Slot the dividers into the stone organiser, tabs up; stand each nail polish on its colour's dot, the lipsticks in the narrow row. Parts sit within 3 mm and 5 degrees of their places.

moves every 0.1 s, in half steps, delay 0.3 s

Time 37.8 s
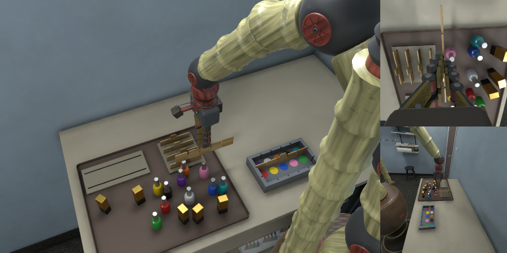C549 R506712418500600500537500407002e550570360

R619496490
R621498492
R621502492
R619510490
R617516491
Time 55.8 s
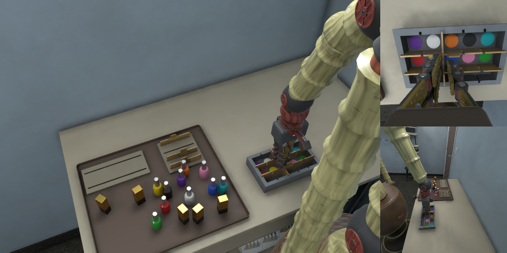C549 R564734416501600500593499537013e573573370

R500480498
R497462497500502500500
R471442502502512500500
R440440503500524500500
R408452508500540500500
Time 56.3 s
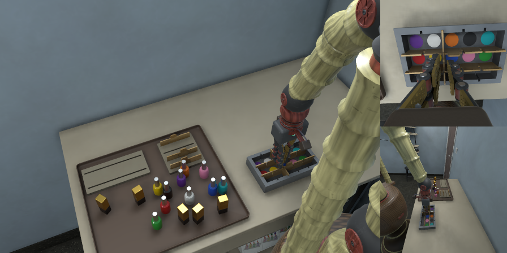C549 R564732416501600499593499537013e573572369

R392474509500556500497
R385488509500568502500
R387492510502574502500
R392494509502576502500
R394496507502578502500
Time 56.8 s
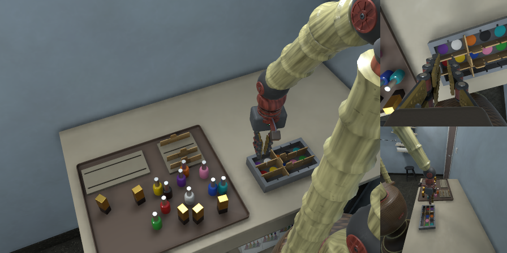C549 R545722417502600500600498506013e567568362

R394498507501578504500
R392500509501578504500
R388504508501576504500
R386510507502572502500
R388520508502562502500
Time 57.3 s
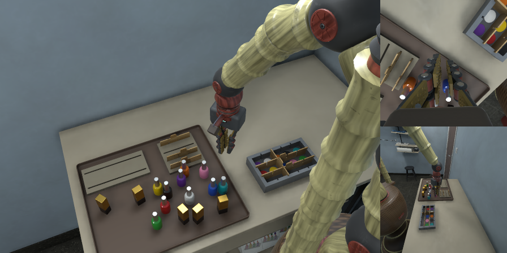C549 R517721420502600500582498443010e554571364

R398528508502552502500
R427534504499534504500
R461534500499516504500
R488520499501506504500
R500506498502502502500
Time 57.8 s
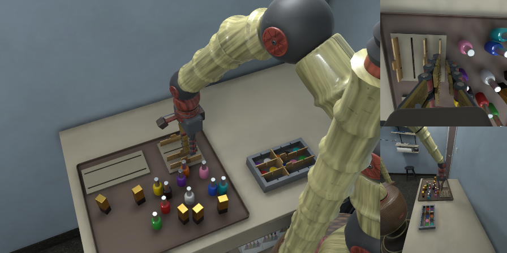C549 R490726423502600500541499409010e538580369

hold
hold
hold
R500510500
R502522500
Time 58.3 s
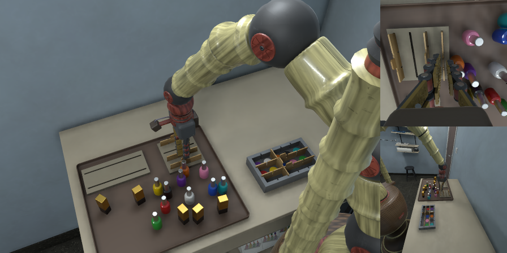C549 R487730423501600500537499407010e534584371

R502528498
R502522498500500500490
R502510498
hold
R502496498
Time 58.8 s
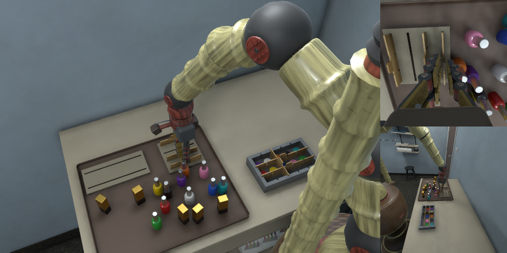C549 R487735423501600499537499407010e533586373

hold
hold
hold
hold
hold
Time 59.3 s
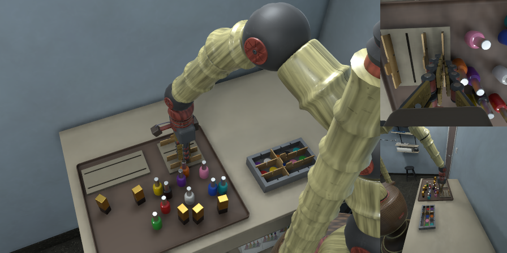C549 R487736423501600500537499407002e532587373

R500488498
R500478498
R500460498
R502444498
R507418497500498500500
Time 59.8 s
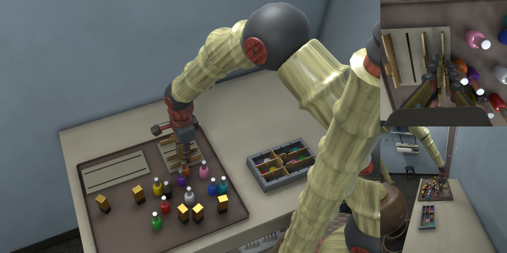C549 R486735423501600500537499407002e532587373

R517402496500494500500
R544402493500482500500
R574418490500466500500
R597444487498448500500
R604462484498434498500
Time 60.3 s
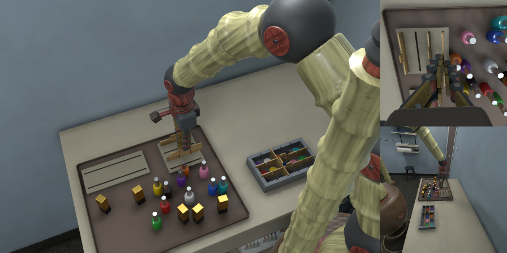C549 R488718423500600500540500408002e539578367

R604480482498428498500
R598488483500424498500
R596494484500424498500
R596496484500424498500
R598502485500426498500
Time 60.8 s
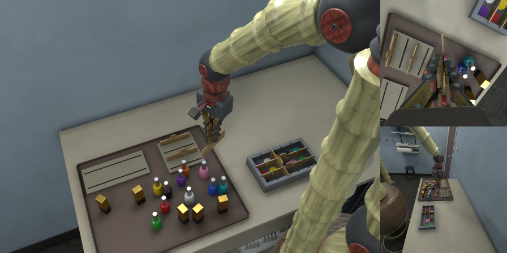C549 R512707419499600500579501439002e555567358

R598506485500426498500
R602516484500426498500
R604526482500430498500
R598548483501444496500
R583562488501460496500
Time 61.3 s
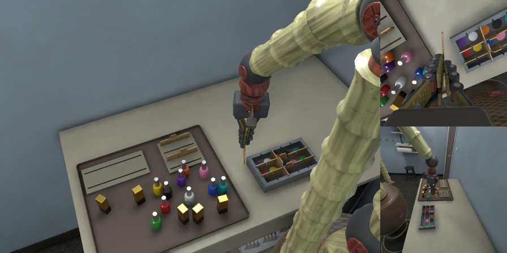C549 R536708416499600500600501500002e567563352

R553562491500476498500
R526548495
R507524495
hold
hold
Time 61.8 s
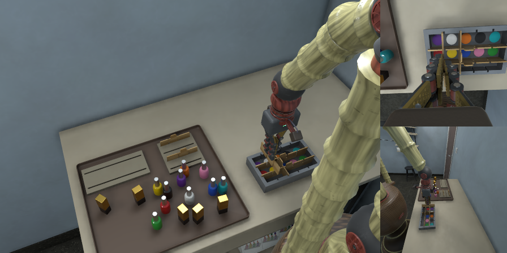C549 R555721414499600500593501537002e572566356

R503498497500500500500
hold
R502504500
R502510498500500498500
R503516497
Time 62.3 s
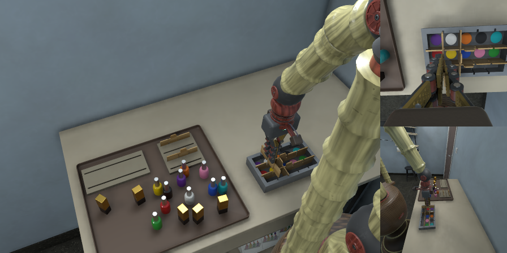C549 R555723413500600500593500537002e572567358

R501518496
R500514498
R502506498
R504502501
R507502504
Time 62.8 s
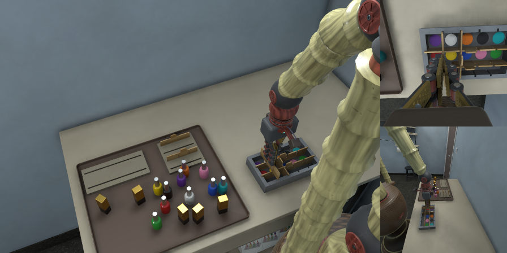C549 R555727413501600500593499537002e571569361

hold
R505504497
R501502496
R497504497500500498500
hold
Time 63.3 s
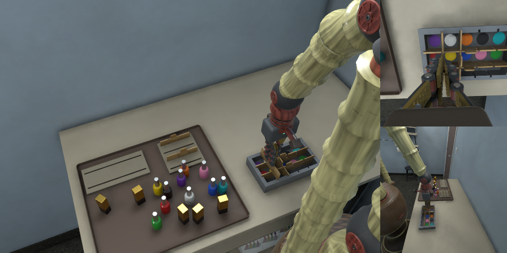C549 R555727413500600500593500537002e571569362

R500500498
R504498499
hold
hold
hold
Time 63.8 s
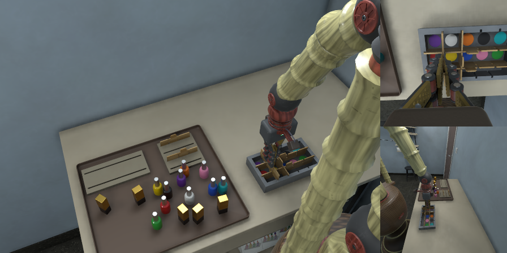C549 R555729413501600500593499537002e570570363

R502502498
R502506498
R502512498
R502516498
R502520498
R500516498
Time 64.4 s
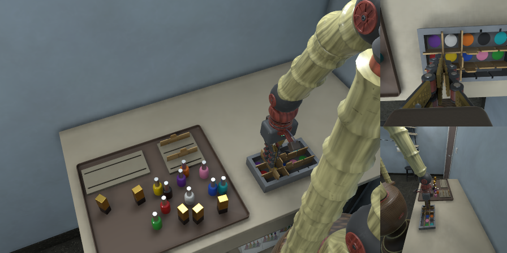C549 R555730413501600500593499537002e570570364

R500510498
R502506498
hold
hold
R503502497502500500510
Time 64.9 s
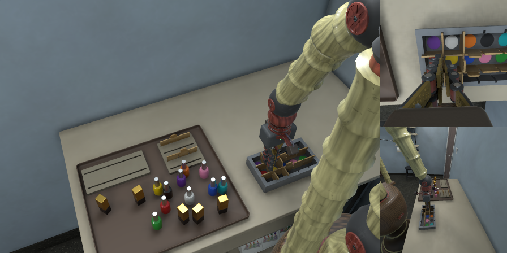C549 R555734413501600500593499537002e569573367

R503502497502500500507
hold
hold
hold
hold
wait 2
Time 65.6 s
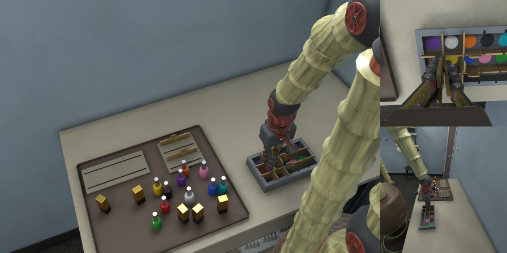C549 R555734413501600500593499537005e569573367

hold
hold
R501482496
R496464499500502500503
R474444507500512500500
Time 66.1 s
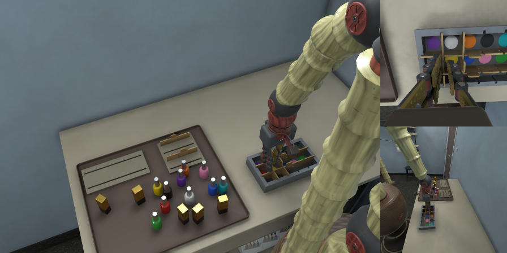C549 R555734413501600501593499537012e569573367

R446440513500524500500
R418450521500542500500
R400470525500558502500
R395486528500568502500
R398492527500574502500
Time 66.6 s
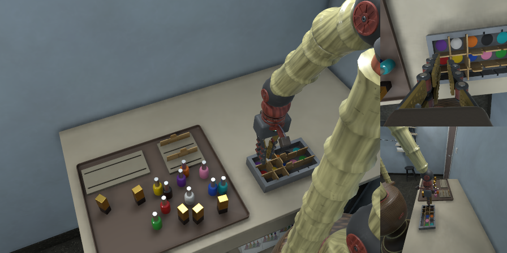C549 R548724415501600501596499527014e568569361

R403494523500576502500
R407496522502576502500
R407498522502574502500
R407500522502574502500
R402504525501574504500
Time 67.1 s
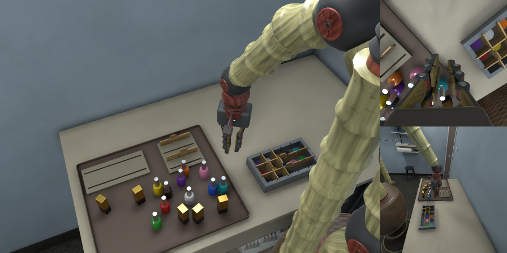C549 R522721422502600500594498467016e557572364

R398508527502572502500
R398520525502564502500
R405528524502552502500
R433534516502534502500
R466532507502518502500
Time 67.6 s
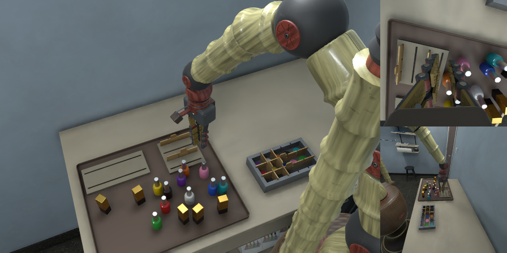C549 R497723429502600500556498417016e544579370

R492520500
hold
hold
hold
hold
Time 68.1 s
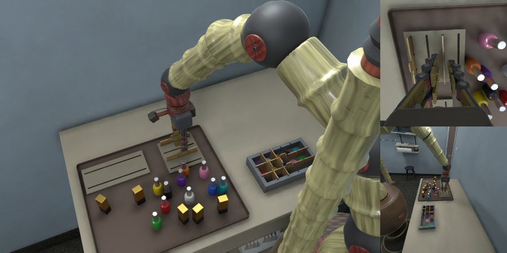C549 R485730432502600500537499407016e533588376

R502510498
R502522498500500502500
R502528498
R502520500500500502484
R502510498500500500500
